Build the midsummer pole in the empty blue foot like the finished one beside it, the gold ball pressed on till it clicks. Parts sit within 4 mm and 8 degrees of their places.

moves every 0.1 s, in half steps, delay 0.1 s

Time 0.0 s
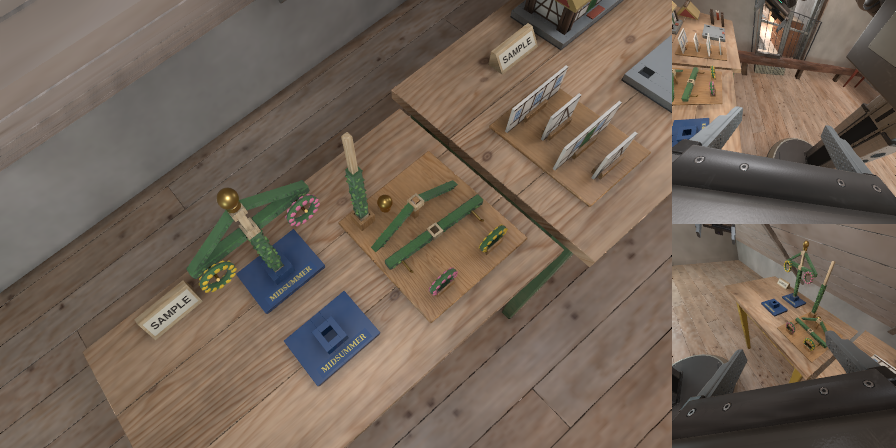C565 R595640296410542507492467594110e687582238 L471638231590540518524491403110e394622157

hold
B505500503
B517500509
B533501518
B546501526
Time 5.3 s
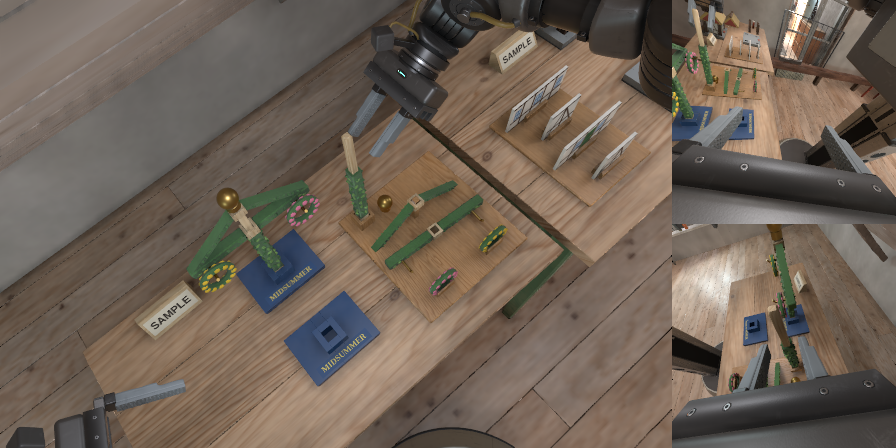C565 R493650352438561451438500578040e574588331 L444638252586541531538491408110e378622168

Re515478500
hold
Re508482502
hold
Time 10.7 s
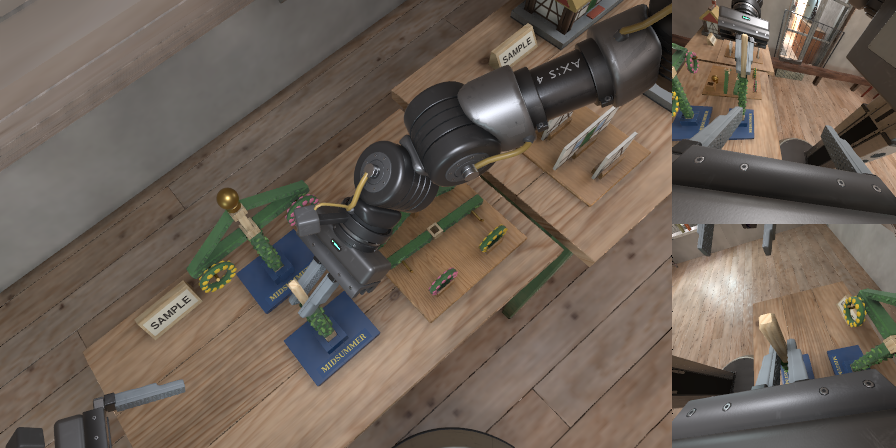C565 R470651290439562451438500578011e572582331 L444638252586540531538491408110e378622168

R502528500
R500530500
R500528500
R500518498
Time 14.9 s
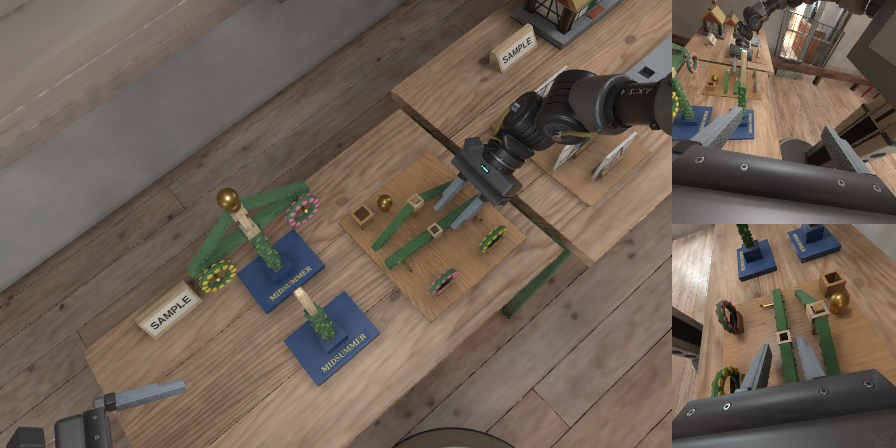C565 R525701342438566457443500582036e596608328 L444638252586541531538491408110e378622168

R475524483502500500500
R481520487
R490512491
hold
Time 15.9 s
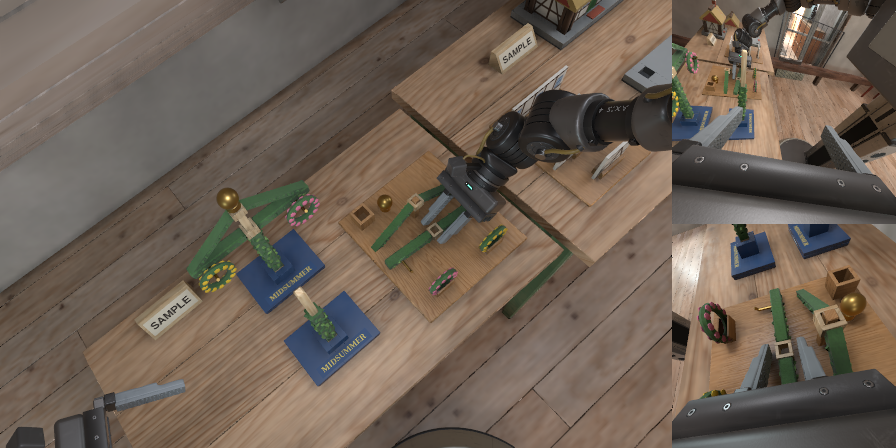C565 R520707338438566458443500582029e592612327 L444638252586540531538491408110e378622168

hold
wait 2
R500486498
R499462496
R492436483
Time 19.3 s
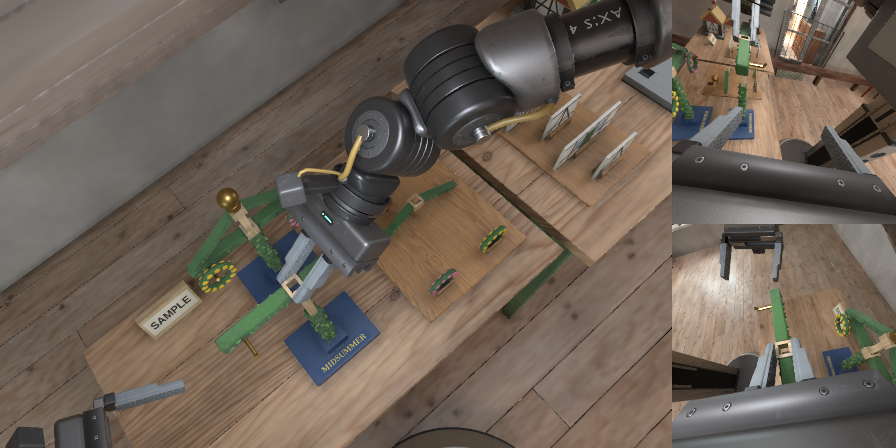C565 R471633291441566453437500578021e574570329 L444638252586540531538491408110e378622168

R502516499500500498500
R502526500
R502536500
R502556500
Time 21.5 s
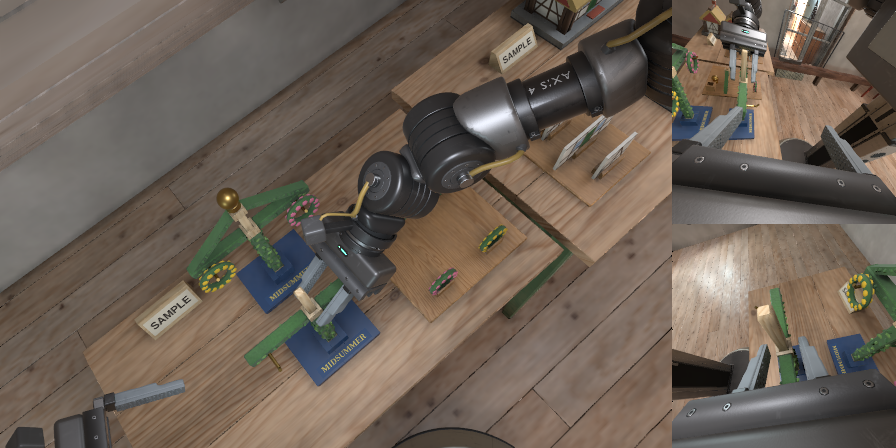C565 R473657293442566453437500578040e572585331 L444638252586540531538491408110e378622168

R571472555
R581488564
R582510568498500500500e574496494
R576524575498500501500e558506492
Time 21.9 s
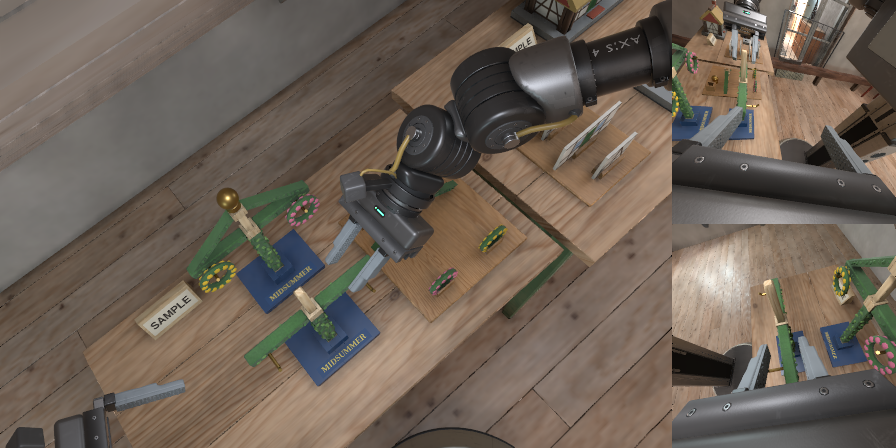C565 R486652303441566453437500578040e587581330 L444638252586540531538491408110e378622168

R567536577e545510495
R560548579
R554552580
R549556583
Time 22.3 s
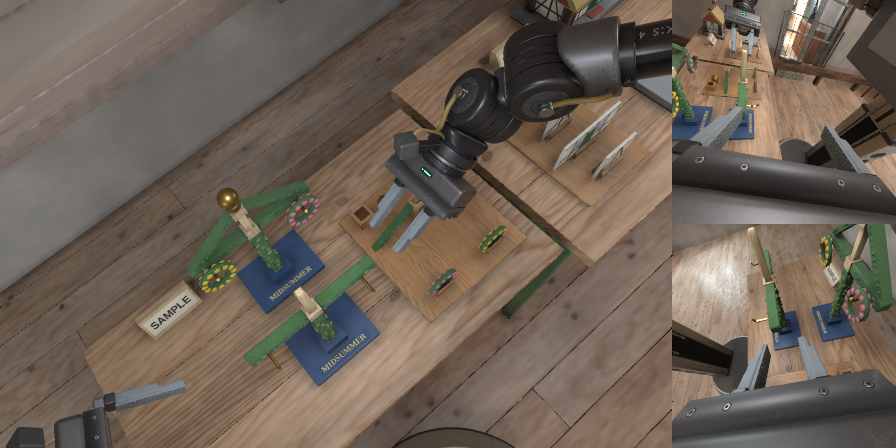C565 R501658318441565452437500578040e597583329 L444638252586541531538491408110e378622168

R546558580500500500500
R544562579
R542562579
R541562581
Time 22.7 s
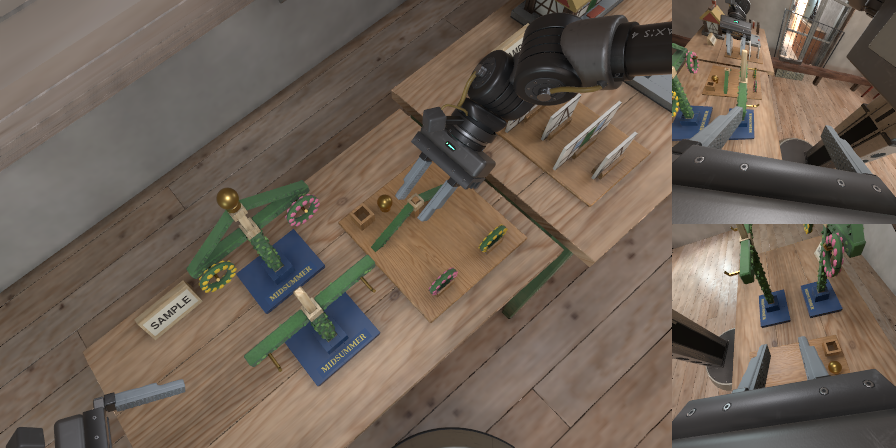C565 R510670335441565452437500578040e596589330 L444638252586541531538491408110e378622168

R538562578
R534566570500502500500
R516560550
R499552520
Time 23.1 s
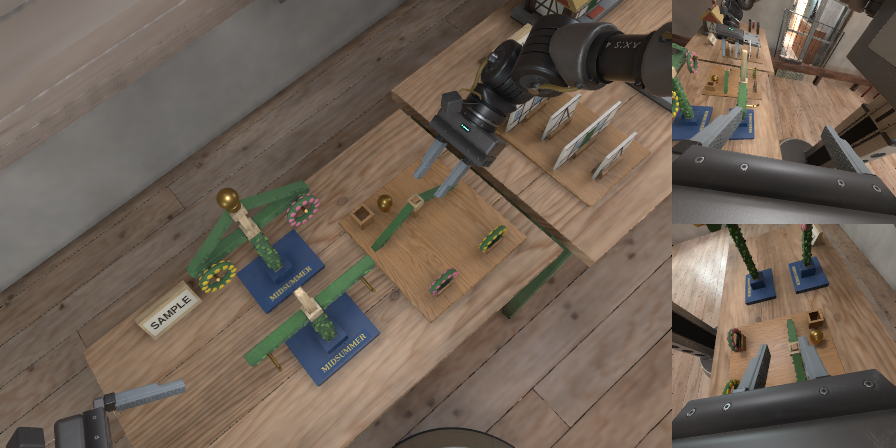C565 R518682350441564452437500578040e588599330 L444638252586541531538491408110e378622168

R487532501
R491514496
hold
hold
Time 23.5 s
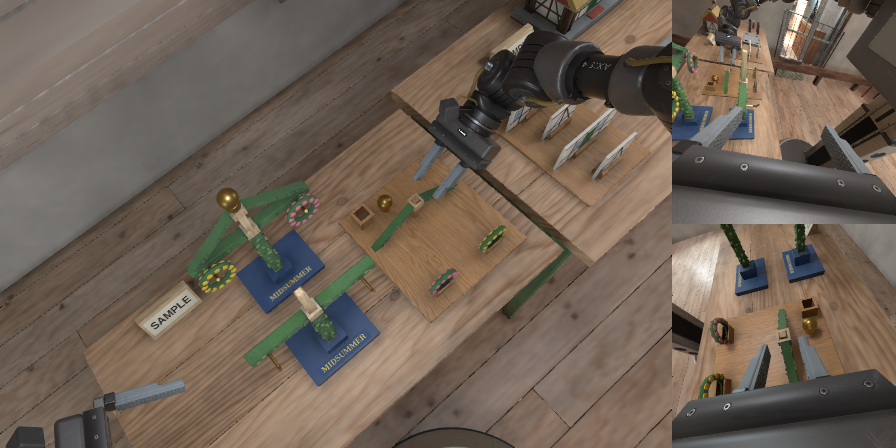C565 R517690353440565452438501578040e583605330 L444638252586541531538491408110e378622168

hold
R491510494
R483518485
R476526480500498502500
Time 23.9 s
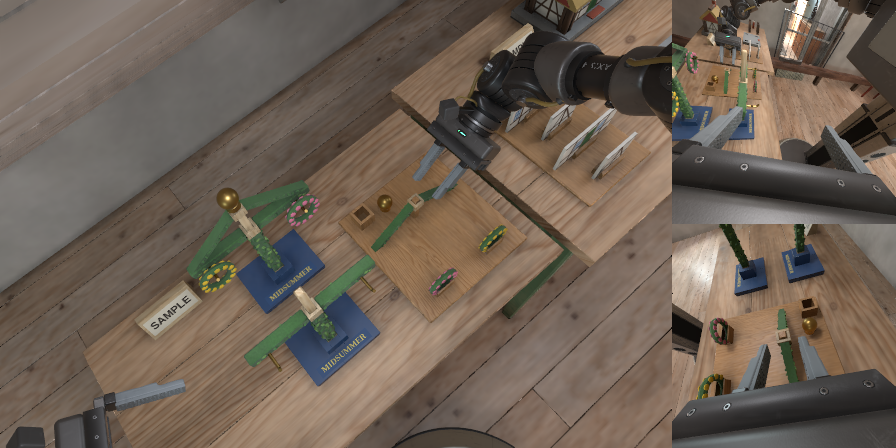C565 R517690353440565452438500578040e583606330 L444638252586541531538491408110e378622168

R474526479
R476526481
R483520485
R490512491
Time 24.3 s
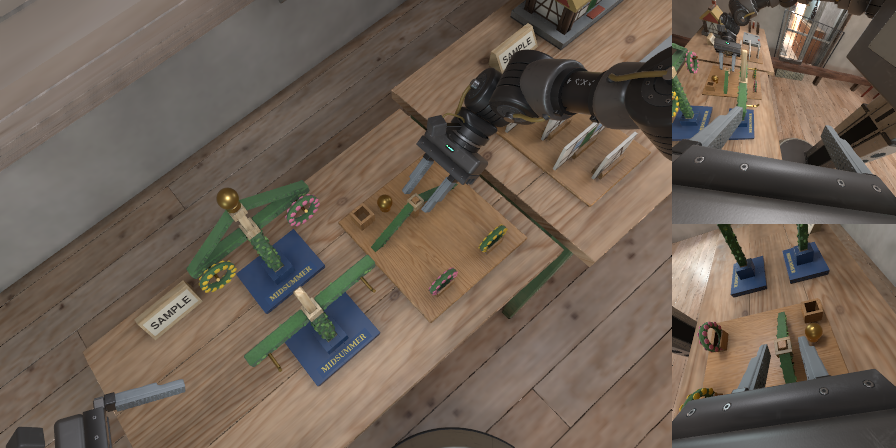C565 R512696349440564452437500578040e580610329 L444638252586540531538491408110e378622168

hold
R498500500
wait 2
R502500500500500500460
hold
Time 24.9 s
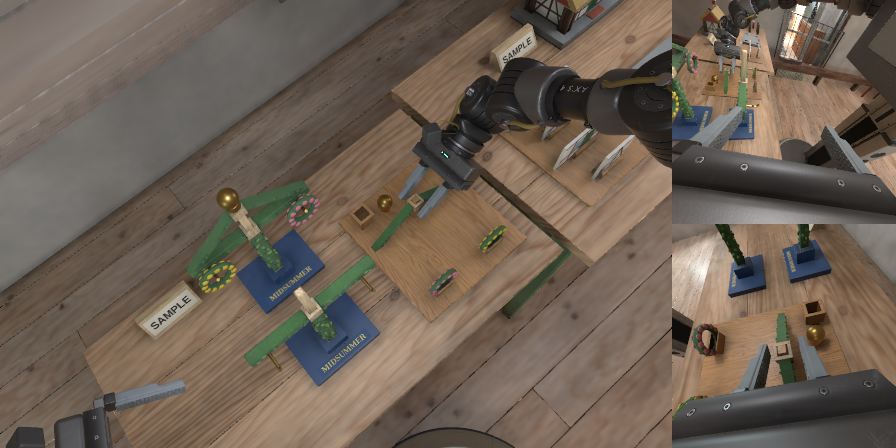C565 R511697348440564452437500578040e580611329 L444638252586540531538491408110e378622168

hold
hold
hold
hold
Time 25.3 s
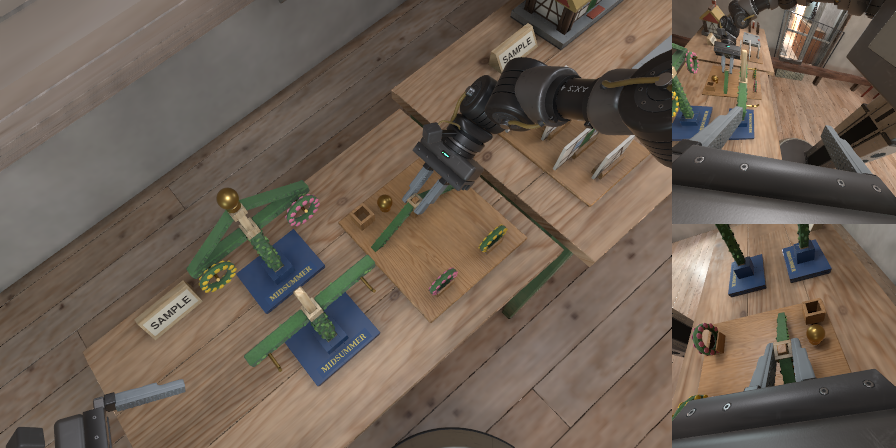C565 R511697348440564452437500578021e580611329 L444638252586540531538491408110e378622168

R500486500
R500460500
R491432496
R477416484
R456410470
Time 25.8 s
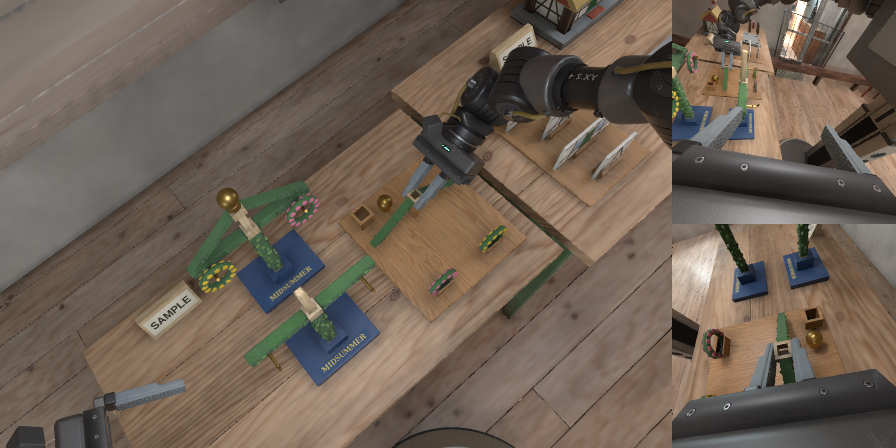C565 R510690348440564452437500578021e582605330 L444638252586540531538491408110e378622168

R438414461
R425418454
R424422452
R424422450
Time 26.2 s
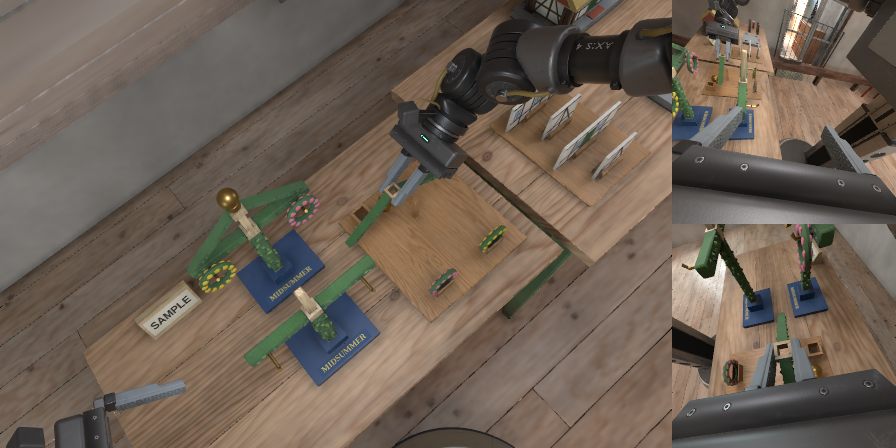C565 R499673340440564452437500578021e583594331 L444638252586540531538491408110e378622168

R429422447
R433422440
R437422432
R444424426
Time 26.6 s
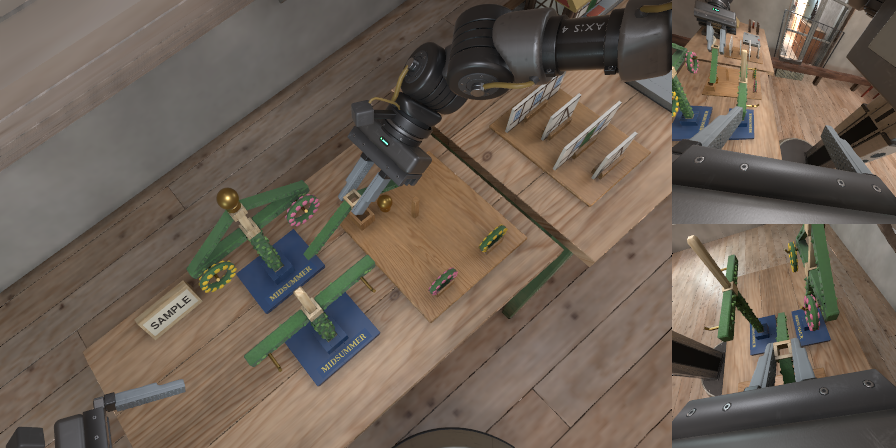C565 R485658330440564452437500578021e580586331 L444638252586540531538491408110e378622168

R455430418
R465434411
R473438402
R480442400
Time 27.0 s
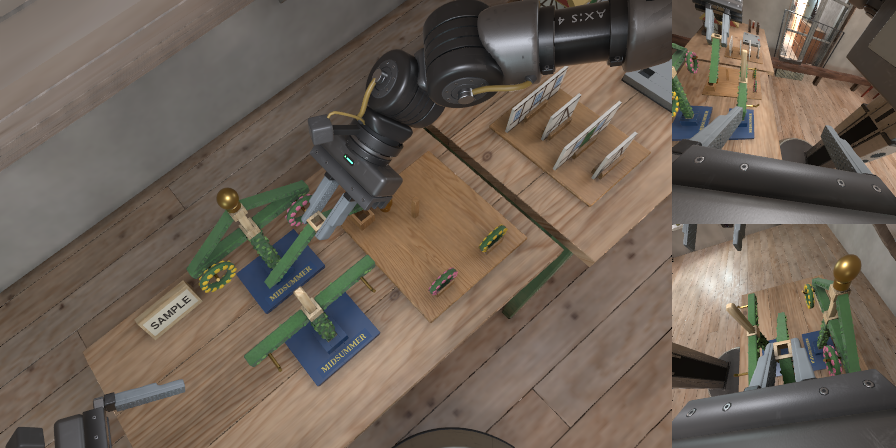C565 R475643314440564452437500578021e577579331 L444638252586540531538491408110e378622168

R484448401
R488466418e486478497
R491496444
R497512472
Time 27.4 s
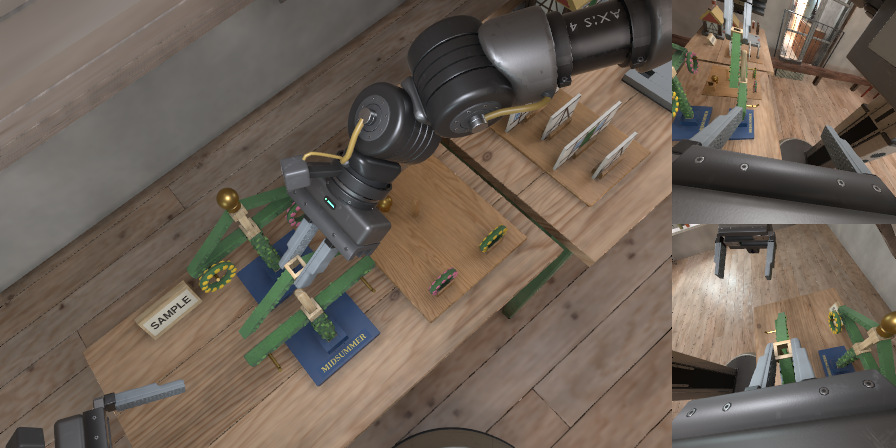C565 R471633294440564452437500578021e576574330 L444638252586540531538491408110e378622168

R500512492
hold
hold
hold
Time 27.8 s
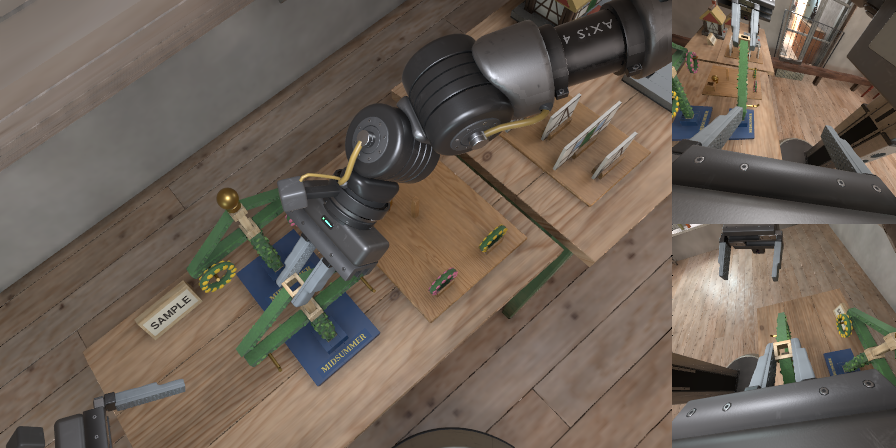C565 R471635291440564452437500578021e574575330 L444638252586540531538491408110e378622168

hold
hold
R500508500
R502516499
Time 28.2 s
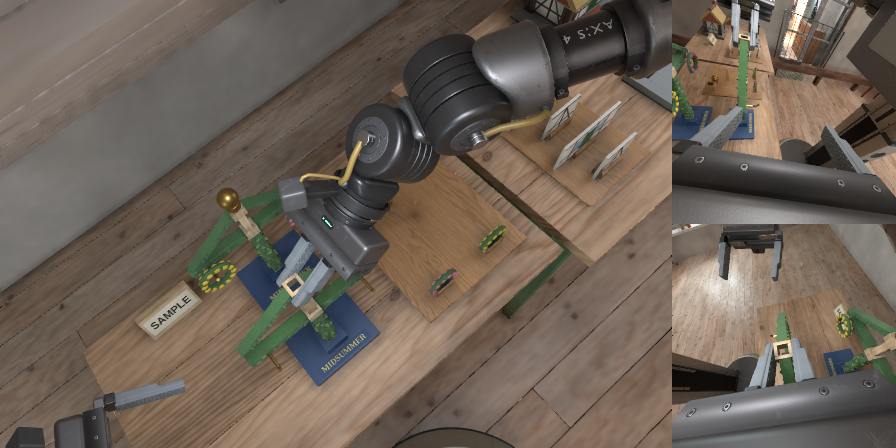C565 R471635291440564452437500578021e574575330 L444638252586540531538491408110e378622168

R501520496
R500520498
R500524500
R500530500
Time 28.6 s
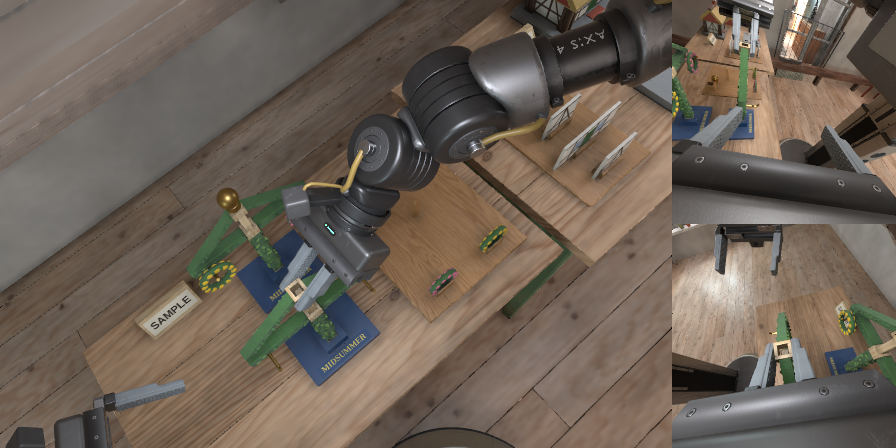C565 R471639291440564452437500578021e574577330 L444638252586540531538491408110e378622168

R500532500
R502528500
R502516500
hold
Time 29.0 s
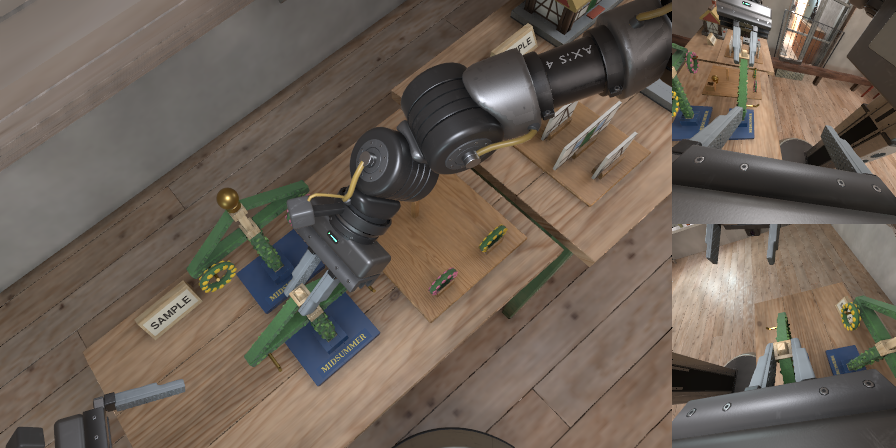C565 R471645291440564452437500578021e573581331 L444638252586541531538491408110e378622168

R500502500
hold
hold
R500502500500500498520
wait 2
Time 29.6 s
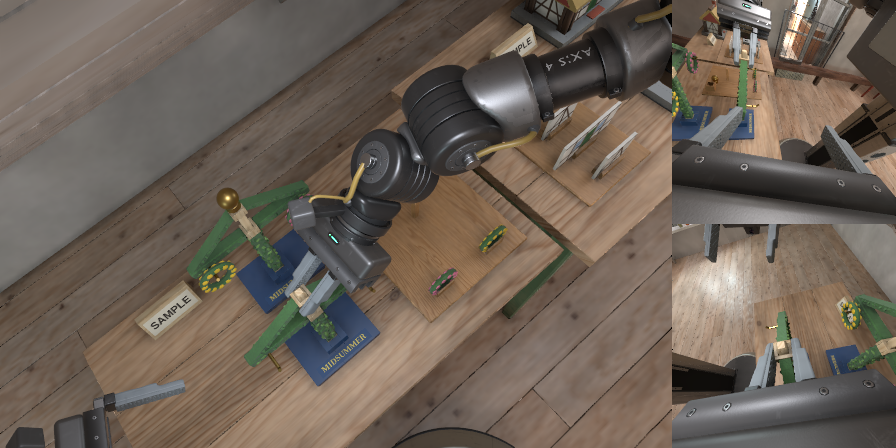C565 R471645291440564452437500578024e573581331 L444638252586541531538491408110e378622168

hold
R502498500
R512486509
R526470521
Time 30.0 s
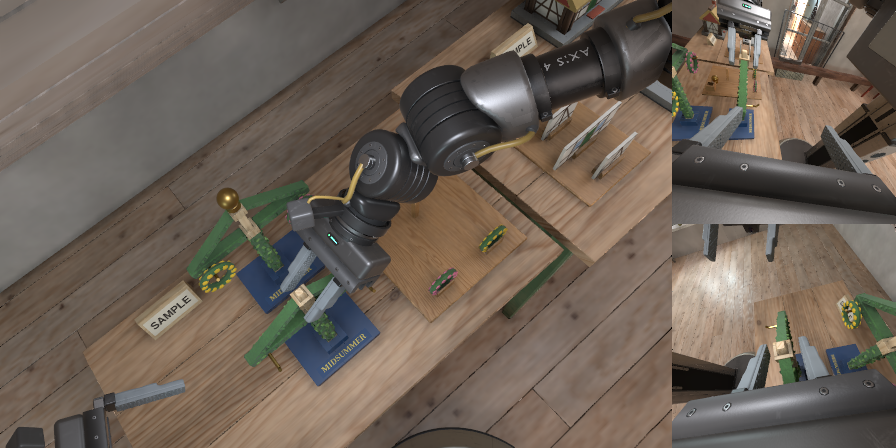C565 R471646291441565452437500578041e573581331 L444638252586540531538491408110e378622168

R543470544
R554482565
R556508582e550490496
R549534591502500499500e535500499
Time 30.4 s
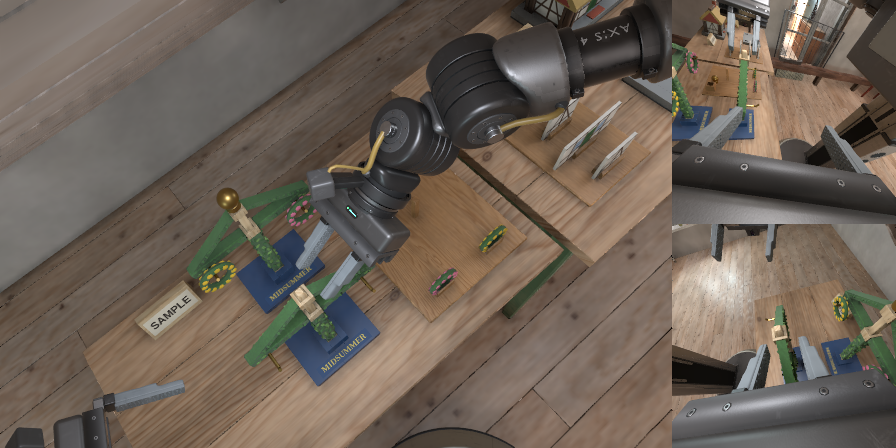C565 R478641298441565452437500578041e582578330 L444638251586540531538491408110e378622168

R542552593503500497500e522516502
R542560593e510526501
R543564591
R541566589503500497500
